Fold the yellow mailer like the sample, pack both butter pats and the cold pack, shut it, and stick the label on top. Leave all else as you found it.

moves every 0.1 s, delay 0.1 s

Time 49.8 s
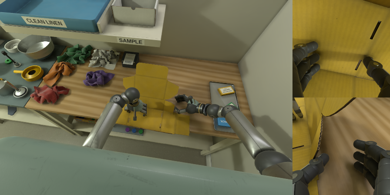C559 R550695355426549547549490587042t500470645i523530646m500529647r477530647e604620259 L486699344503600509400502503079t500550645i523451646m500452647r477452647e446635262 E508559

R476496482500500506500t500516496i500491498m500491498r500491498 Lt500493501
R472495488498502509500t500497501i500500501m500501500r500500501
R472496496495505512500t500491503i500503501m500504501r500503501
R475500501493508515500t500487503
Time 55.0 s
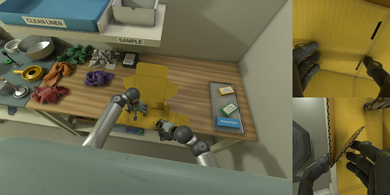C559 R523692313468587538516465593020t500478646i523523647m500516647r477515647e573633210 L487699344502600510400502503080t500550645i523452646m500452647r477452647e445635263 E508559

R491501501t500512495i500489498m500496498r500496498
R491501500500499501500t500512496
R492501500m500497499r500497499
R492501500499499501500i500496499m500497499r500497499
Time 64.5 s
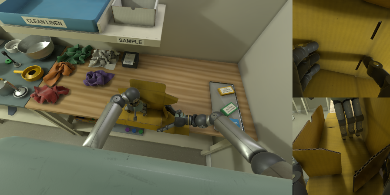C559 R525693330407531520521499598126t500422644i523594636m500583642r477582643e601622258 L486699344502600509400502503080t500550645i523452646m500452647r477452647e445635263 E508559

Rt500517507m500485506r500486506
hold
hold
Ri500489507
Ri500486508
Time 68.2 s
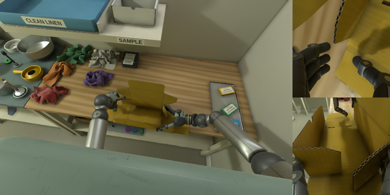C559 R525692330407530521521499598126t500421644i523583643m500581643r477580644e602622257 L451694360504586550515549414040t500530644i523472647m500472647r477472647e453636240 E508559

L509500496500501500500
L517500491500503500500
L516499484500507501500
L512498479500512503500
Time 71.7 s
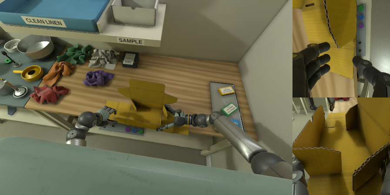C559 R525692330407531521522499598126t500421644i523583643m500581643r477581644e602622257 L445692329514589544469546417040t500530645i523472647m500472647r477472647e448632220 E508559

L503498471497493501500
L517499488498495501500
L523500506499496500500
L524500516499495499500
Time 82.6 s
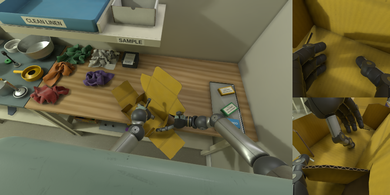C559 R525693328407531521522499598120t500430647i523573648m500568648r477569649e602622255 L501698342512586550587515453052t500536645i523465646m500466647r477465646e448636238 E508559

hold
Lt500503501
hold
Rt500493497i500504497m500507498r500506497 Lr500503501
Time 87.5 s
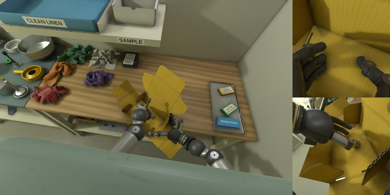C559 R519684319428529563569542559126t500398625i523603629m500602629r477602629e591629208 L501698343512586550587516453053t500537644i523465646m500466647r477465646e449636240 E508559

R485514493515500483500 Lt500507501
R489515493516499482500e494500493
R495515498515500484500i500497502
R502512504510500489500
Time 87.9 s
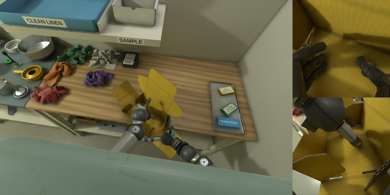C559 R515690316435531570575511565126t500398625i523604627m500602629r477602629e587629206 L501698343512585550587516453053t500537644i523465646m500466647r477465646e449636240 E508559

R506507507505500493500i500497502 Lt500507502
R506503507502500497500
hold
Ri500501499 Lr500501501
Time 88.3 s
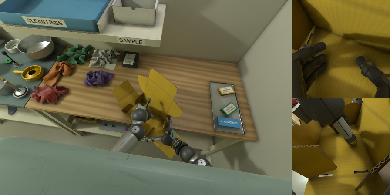C559 R517692318438531572576499565126t500398625i523600630m500602629r477602629e586630207 L502697343512586550587515453053t500536645i523465646m500466647r477465646e449636240 E508559

Ri500502499 Lt500507501
Rt500506506i500496504m500497503r500497503
Rt500511510i500493506m500490508r500491507
Rt500516513i500501500m500487509r500487509
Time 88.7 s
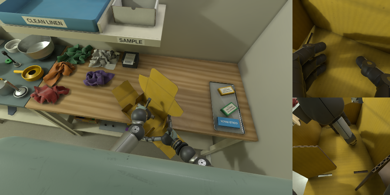C559 R517692318438531572576499565126t500400627i523601630m500601630r477601630e586630207 L502697343512586550587515453053t500536645i523465646m500466647r477465646e449636240 E508559

Rt500520514i500493506m500487509r500487509 Lt500507501
Rt500521513i500487509m500487508r500488507
Rt500507505m500487507r500489506
Rt500502502i500486509m500486507r500489506
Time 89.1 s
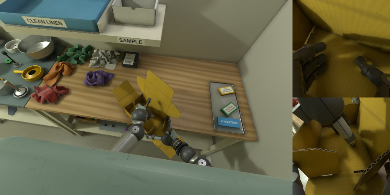C559 R517692318438531572576499565126t500417641i523593637m500587640r477585640e586630207 L501698343512586550587515453053t500536645i523465646m500466647r477465646e449636240 E508559

Rt500510505i500486508m500485507r500491505
Rt500513507i500485507m500486506r500492505 Lt500507501
Rt500515507i500487506m500488505r500492504
Rt500515507i500485506m500488505r500489505
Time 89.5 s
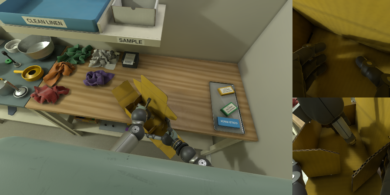C559 R517692318438531573576499565126t500418642i523581644m500579644r477579645e586630207 L501698343512586550587515453052t500536645i523465646m500466647r477465646e448636240 E508559

Ri500485506
hold
L497512499
L497505499
L496496498499501501500
L494484497501504501500r500501501e485500498
R498501501 L491472498504509501500t500501500r500499500
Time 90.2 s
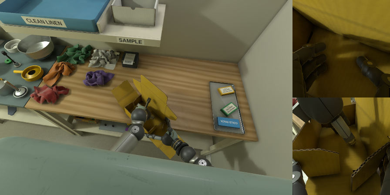C559 R517692318438531572576499565126t500417642i523580644m500578644r477578645e586629206 L501697342512586549586515452056t500539645i523465646m500466647r477466647e447636239 E508559

L488470497507516502500t500496499r500499499
L486472496510521503500
R499501499500499500500 L485473497511524504500
L485474498511525504500t500498500
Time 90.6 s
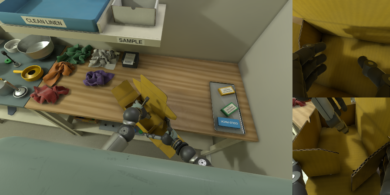C559 R517692318438531572576499565126t500417642i523580644m500578645r477578645e586630206 L497685341520582554574524436056t500539645i523465646m500466647r477465647e437635234 E508559

R501501500500498500500 L488479499510520503500e477494491
R502501501500496500500 L491484499508515503500
R503501503500494500500 L495488499507510502500t500499500
R505501505500492500500 L497491499506506502500
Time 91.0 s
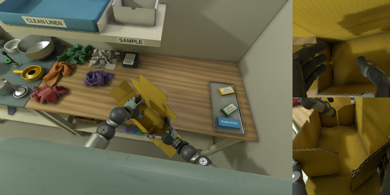C559 R517692318436531570574499568126t500417642i523579644m500578645r477578646e588630208 L492675340533575557550538422054t500537645i523465646m500466647r477465646e427633230 E508559

R507501507500489500500 L496492499505502502500
R508501508500487500500 L496493498505499503500
R508501510500485500500 L496492496505498503500
R508501511500484500500 L495492495505496503500
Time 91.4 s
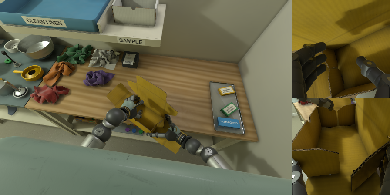C559 R519692321426531560562499578126t500417641i523579644m500578645r477577646e595629217 L490672340533571562544546423053t500537645i523465646m500466647r477465646e423632228 E508559

R508501512500483500500 L495492495505496504500
R507500513500483500500 L495492494505496504500
R506500513500484500500 L495493494504496504500
R504500512500484500500 L495492494504497505500
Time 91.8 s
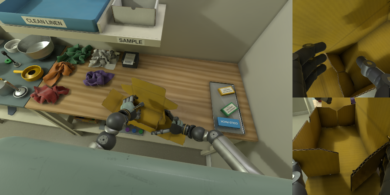C559 R522692325414531540542499591126t500417641i523579644m500578645r477577646e601627236 L488668338526568568546554429053t500537645i523465646m500466647r477465646e422631224 E508559

R503500510500487500500 L495492495504500505500
R502500508500490500500 L495492496503503505500
R501499505500492500500 L495493497503504504500e489498502
R500499504500494500500 L496494498503504503500e489498503
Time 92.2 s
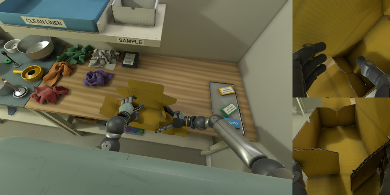C559 R523692330408531523524499597126t500417641i523579645m500578645r477577646e601623254 L486665336521566572541561432053t500537645i523465646m500466647r477465646e422630222 E508559

L498496498502503502500e493498502
hold
R500499499500499500500
hold
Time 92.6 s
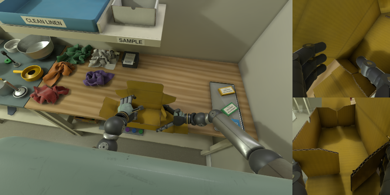C559 R524692330407531518519499598126t500417641i523579645m500578645r477577646e601621259 L485663335522565573537564432053t500537645i523465646m500466647r477465646e419629222 E508559

hold
hold
hold
R499499498
R500498497
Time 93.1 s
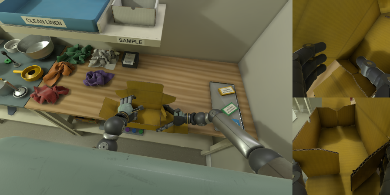C559 R524692331406531518518499598126t500417641i523579645m500578645r477577646e600621260 L485663335522565573537564432053t500537645i523465646m500466647r477465646e419629223 E508559

hold
R500499499
hold
hold
L499499506
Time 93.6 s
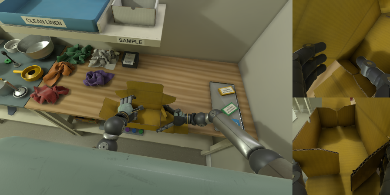C559 R524692330407531518518499598126t500417641i523579645m500578645r477577646e601621260 L485663335522565573537564432053t500537645i523465646m500466647r477465646e419629223 E508559

R499500499 L499498513
L500499518501499500500
L501499521503499500500
R500500499 L502500520504499499500
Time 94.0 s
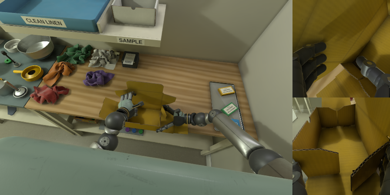C559 R524692330406531518518499598126t500417641i523579645m500578645r477577646e601621260 L485663342521564574537565433053t500537645i523465646m500466647r477465646e420631226 E508559

L502501518505499499500
L502501512
L501500507502500500500i500497501
Li500496501
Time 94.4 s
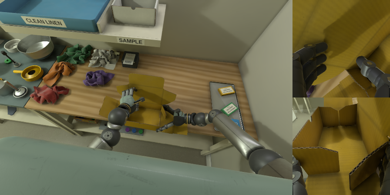C559 R524692330407531518519499598126t500418642i523577645m500576645r477576646e601621259 L486663349521560577538568437053t500537645i523467646m500466647r477465646e422632231 E508559

Ri500490504m500492503 L500500500
Li500499500
Ri500498501 Li500501500
Li500501500
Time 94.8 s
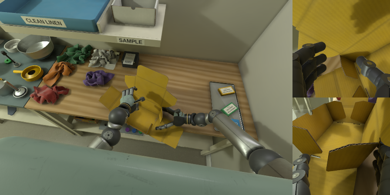C559 R524693330406531518518499598118t500432648i523566650m500567649r477568649e601621259 L486663349521559578538568438053t500537645i523464647m500466647r477465646e422632231 E508559

hold
Ri500499500
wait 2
L499499497
L499499493499500500500
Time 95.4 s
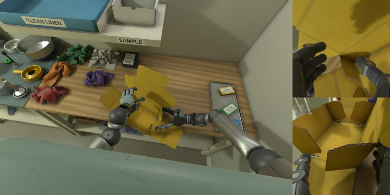C559 R524693330406531518518499598116t500433649i523565650m500567649r477568649e600621260 L486663349521559578538568438053t500537645i523465647m500466647r477465646e422632231 E508559

L497498485498500500500
L493498475497500500500
L483498469497499499500
L472500466498497498500
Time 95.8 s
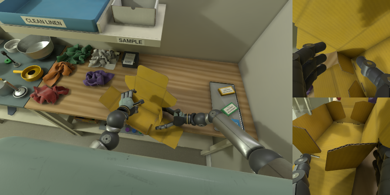C559 R523693330406531518518499598116t500433649i523565650m500567649r477568649e600621259 L485663343521561576538567436053t500537645i523465647m500466647r477465646e420631227 E508559

L462503465499495496500
L455504467500494495500
L451506468501494495500e455461472
L452507470501493495500e459459477
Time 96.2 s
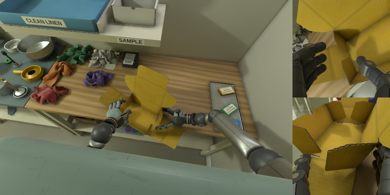C559 R524693330406531518518499598116t500433649i523565650m500567649r477568649e600621260 L469664329519562576546563437053t500537645i523465647m500466647r477465646e406620213 E508559

L453514477501493495500e466463484
L455521487501493495500e476473493
L455530496501492495500e484485500
L456535502501492494500
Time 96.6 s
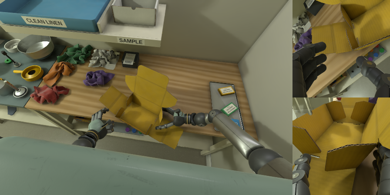C559 R524693330406531518518499598116t500433649i523565650m500567649r477568649e601621260 L449670319516560579557559443053t500537645i523465647m500466647r477465646e391604206 E508559

L461533504501493495500
L468527504501494496500
L479517502500496497500
L493505500
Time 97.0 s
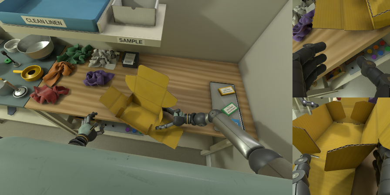C559 R524692330406531518518499598116t500433649i523565650m500567649r477568649e601621260 L432684321513557581567555451053t500537645i523465647m500466647r477465646e389603207 E508559

hold
L501499499
hold
hold
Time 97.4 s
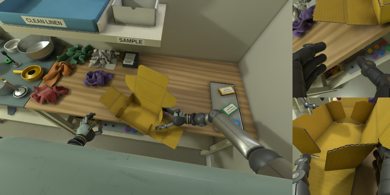C559 R524692330406531518518499598116t500433649i523565650m500567649r477568649e601621260 L430686321512557581568554451053t500537645i523465647m500466647r477465646e388603208 E508559

hold
L501499499
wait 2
R508501499500501499500t500495498i500508497m500505498r500505498 L499499507500502500500
R516502497499501498500t500496496i500504497m500502498r500501497 L497499515500505500500
R521502495499502497500t500500496i500499497m500498498r500497497 L495499521500508500500
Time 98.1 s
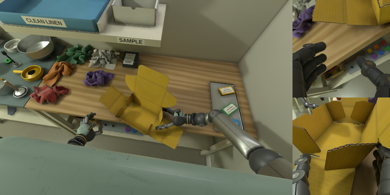C559 R525693330407531518519499598118t500432648i523567649m500568649r477569649e601621260 L430686322513558581568554450053t500537645i523465647m500466647r477465646e388603209 E508559

R523501493499503496500t500505498i500493499m500492499r500493499 L494499524500510500500
R522498484498505493500t500508498i500491499m500490499r500491499 L494498526500511500500
R519492477496507490500t500509499i500490499m500490499r500490499 L494498525500510500500
R513487473495509487500t500508500i500490500m500490500r500490500 L494498525500510500500
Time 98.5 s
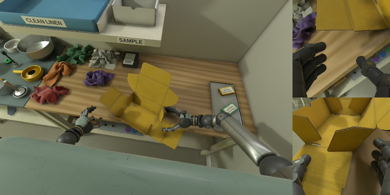C559 R534693327410538521523500597108t500435646i523562647m500561647r477563647e608620251 L428686332524558578560554442053t500537645i523465647m500466647r477465646e381602219 E508559

R503482478495509485500t500507500i500490500m500490500r500490500 L494499524500510500500
R489477488495510484500t500506500i500489500m500489500r500489500 L493499526500510500500
R477475501495511484500t500507500i500489500m500489500r500488500 L494499525500509500500
R471474507494511484500t500508500i500489500m500488500r500488500 L495499520500508500500
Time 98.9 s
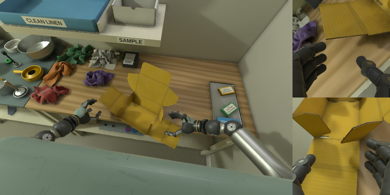C559 R535686319425559529537501593088t500444645i523550647m500549647r477550646e616618233 L425685345535557574551555433053t500537645i523465647m500466647r477465646e376601232 E508559

R469473509494511484500t500509500i500489500m500489500r500489500 L496499514499506500500
R469475510494511484500t500509500i500495500m500495500r500495500 L498499506
R469479511494511484500t500510499i500495500m500496500r500496500 L500498501500501500500
R467486517495511483500t500510499m500498500
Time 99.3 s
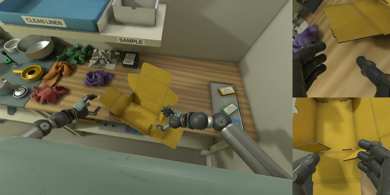C559 R523676322446577534552499585067t500452645i523538647m500537647r477537646e609622238 L423685351541558570545554429053t500537645i523465647m500466647r477465646e376601239 E508559

R468494521495510483500t500499500i500499500
R469500523495510485500t500505500i500495500m500495500r500495500
R471505521495509486500t500501500i500499500m500499500r500499500
R480513513496506490500t500505500m500501500e456502521
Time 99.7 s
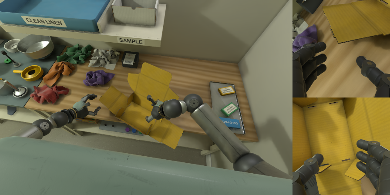C559 R509673331472590534564491576059t500458645i523535647m500534647r477535647e587627260 L423685351542558570544554429053t500537645i523465647m500466647r477465646e375601239 E508559

R489520506498504495500t500504500i500499500m500499500r500499500
R497528501499502498500t500509499i500496499m500496499r500496499
R502530500t500502500i500501500m500501500r500501500
R503531500501500500500
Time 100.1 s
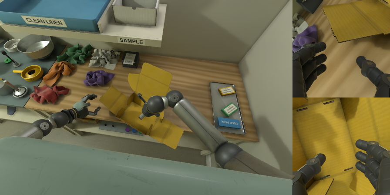C559 R503682335484594531568488572052t500463645i523533647m500533646r477533646e577627266 L424685351542558570544554429053t500537645i523465647m500466647r477465646e376601239 E508559

R502528499
R501524499
R501517499e504496505
R501513498
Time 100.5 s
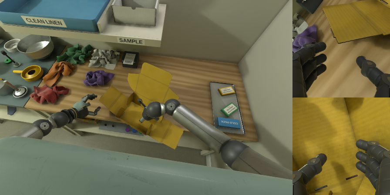C559 R503694335484593532568487572053t500464645i523535647m500535647r477535647e581625267 L424685351542558570544554429053t500537645i523465647m500466647r477465646e376601239 E508559

R502511499
R501509499
R502511499
R502511499t500498501
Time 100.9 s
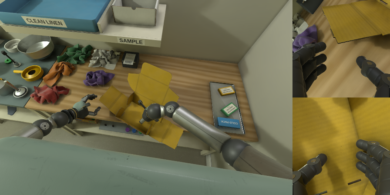C559 R503698336482593532568488572052t500465644i523535647m500535647r477535647e582625269 L424685351542558570544554429053t500537645i523465647m500466647r477465646e376601240 E508559

Rt500497501
Rt500496502
hold
Rt500495502
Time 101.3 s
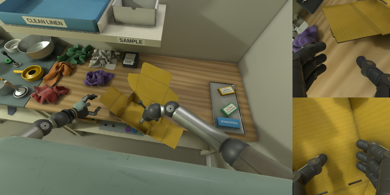C559 R503698336482593531568489573051t500466644i523535647m500535647r477535646e582625269 L424685351542558570544554429053t500537645i523465647m500466647r477465646e376601240 E508559

hold
Rt500495503r500500501 L501499501
Rt500494503
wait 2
Rt500493502 L503500504
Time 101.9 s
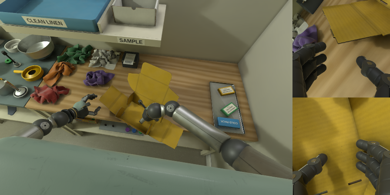C559 R503698336482593531568489573052t500465645i523535647m500535647r477535647e582625269 L424685352542558570544554429053t500537645i523465647m500466647r477465646e376601241 E508559

R502512499500501499500 L506500508
R502512499500501500500t500492502 L507500512
R502512499500501500500 L508500513
R502513498500500500500r500501501 L509500513
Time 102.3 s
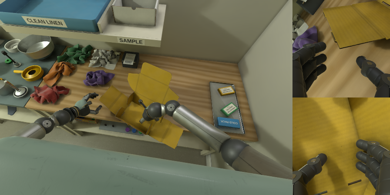C559 R503698337481593530568490573053t500464645i523535647m500535647r477534646e582625269 L425685355542558570544554429053t500537645i523465647m500466647r477465646e377603243 E508559

L508500513501500500500e504505510
Rt500494501 L507499511
Rr500502502 L506499508
L505496504498500499500
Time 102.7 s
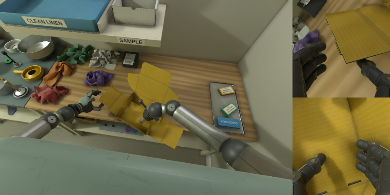C559 R503698337480593530569491572055t500463645i523535647m500535647r477534646e582625269 L428686360542557571545555429053t500537645i523465647m500466647r477465646e379606246 E508559

L505492500497499499500
R502513497t500496501r500503502 L505487499496498499500
Rt500497501 L506485498494498498500
L507483498492497497500
